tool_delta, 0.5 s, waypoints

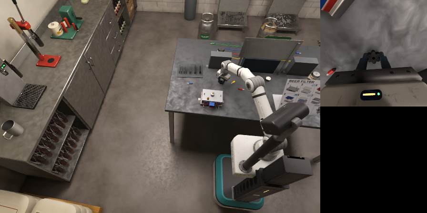R 474 1460 1153, 0 100 0, -73 0 69, 35. Base. Camera 1493, -5 85 53, 100 6 0

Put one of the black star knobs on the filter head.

R529501430500500447466 B500500500
